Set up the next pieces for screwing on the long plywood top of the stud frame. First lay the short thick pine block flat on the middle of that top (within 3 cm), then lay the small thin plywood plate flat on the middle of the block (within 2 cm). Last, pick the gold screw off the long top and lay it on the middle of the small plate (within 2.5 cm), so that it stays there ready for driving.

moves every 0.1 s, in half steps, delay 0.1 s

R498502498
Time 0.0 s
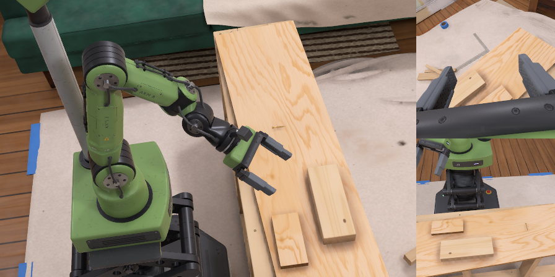C551 R511820473577554466458503409094e422743494

R498508498
R498522498e498518500
R500538500e496536498
R498546500e494548498
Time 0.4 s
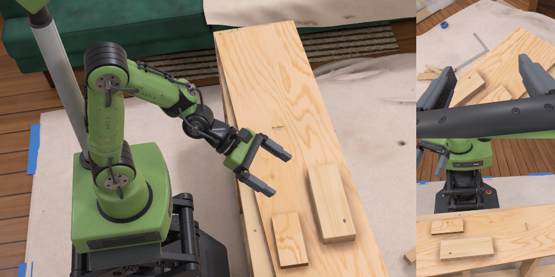C551 R511822473577554466458503409094e422744494

R498540498e492544498
R498530500e490532498
hold
hold
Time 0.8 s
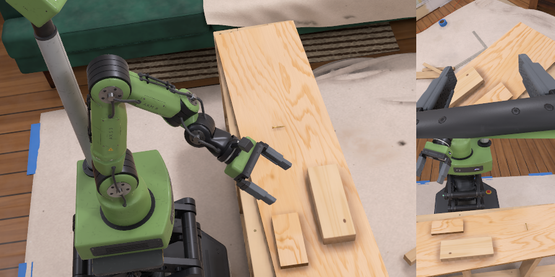C551 R510830473577554466458503409094e422753494

hold
hold
hold
R506514504502504500500
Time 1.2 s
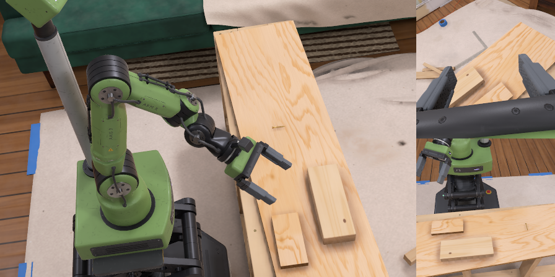C551 R510830473577554466458503409094e421753494

R516524512504510502500
R528540524504518504500
R534550530506526506500
R542562538508530506500
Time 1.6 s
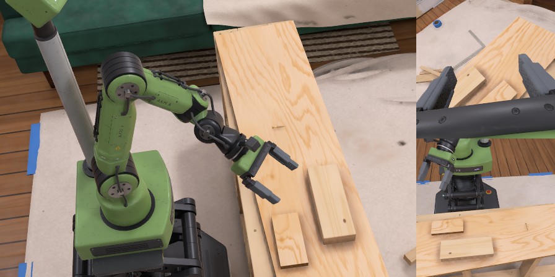C551 R515835476572557461450504414094e429755497

R546568541508534508500
R549572545508534508500
R549572545510536508500
R549572545510536508500
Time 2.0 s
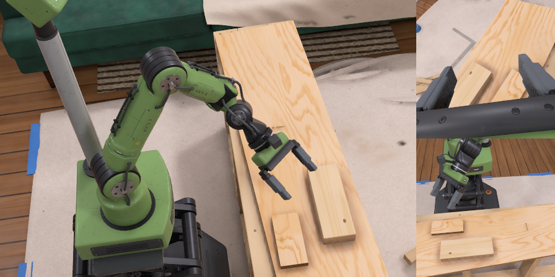C551 R525849485558563448430506429094e448765509

R549572545510534508500
R548570543508534506500
R546572543508534506500
R544574543510534506500
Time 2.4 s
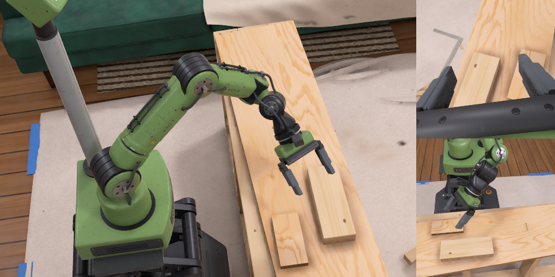C551 R535863494540569440414505449094e464782520

R540574540510534506500
R536576534510534506500
R532578532510534506500e534668530
R524572526510530506500
